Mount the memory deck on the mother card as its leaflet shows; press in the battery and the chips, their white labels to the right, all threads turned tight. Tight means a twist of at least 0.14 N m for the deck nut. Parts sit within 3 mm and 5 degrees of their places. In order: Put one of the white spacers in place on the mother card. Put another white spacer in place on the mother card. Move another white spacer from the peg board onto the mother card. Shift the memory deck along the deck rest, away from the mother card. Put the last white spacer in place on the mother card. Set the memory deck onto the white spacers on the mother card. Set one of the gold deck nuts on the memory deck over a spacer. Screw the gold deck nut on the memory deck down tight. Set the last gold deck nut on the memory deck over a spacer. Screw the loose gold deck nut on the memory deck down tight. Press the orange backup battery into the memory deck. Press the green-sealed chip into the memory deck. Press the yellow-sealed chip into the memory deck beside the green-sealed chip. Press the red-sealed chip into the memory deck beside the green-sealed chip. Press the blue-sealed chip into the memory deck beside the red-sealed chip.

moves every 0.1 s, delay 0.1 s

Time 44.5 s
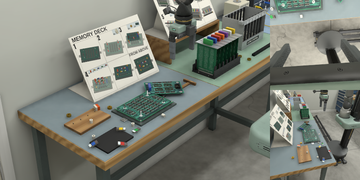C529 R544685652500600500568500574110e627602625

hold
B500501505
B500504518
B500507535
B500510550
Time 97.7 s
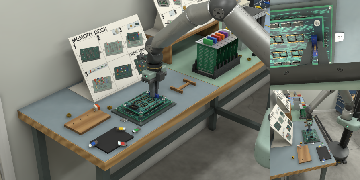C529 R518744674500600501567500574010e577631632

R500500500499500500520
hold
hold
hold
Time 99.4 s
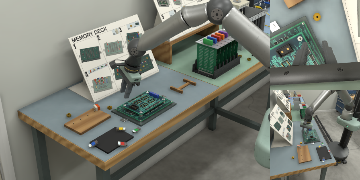C529 R484737664473596511450477583030e574635634

R462499488517461504500
R463499488518462503500
R463499489520462503500e487516494
R462499488521463503500e486517493
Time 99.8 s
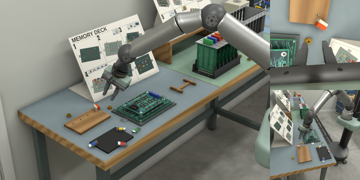C529 R467737659461591516415458532030e569641634

R463499488522464502500e486519494
R463498488523464501500
R463499488524465500500
R463499488525466500500
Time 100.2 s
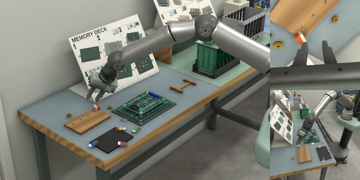C529 R450736654450584521416457468030e563650632

R463499488527467500500
R463500489527468500500
R466507488525471500500
R472515491523476500500
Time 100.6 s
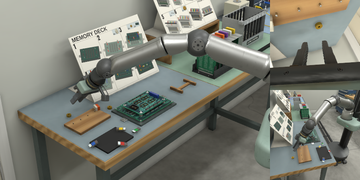C529 R434736650439575525444482419030e557663629

R481519494516485500500
R491519497507493500500
R497512500502497500500
hold
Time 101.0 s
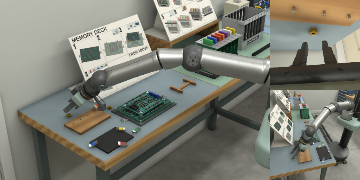C529 R427744647435571527462499408030e552677626

hold
hold
R501506500
R502512501
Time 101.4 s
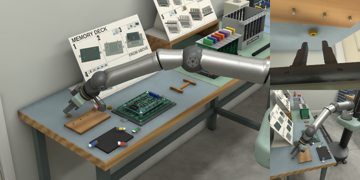C529 R427744648435571527462499408030e552678626

R501514501
R500511500
R500507499
hold
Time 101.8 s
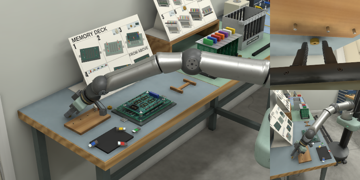C529 R427750648435571527462500408030e552681626

hold
R500500500500500500470
hold
hold
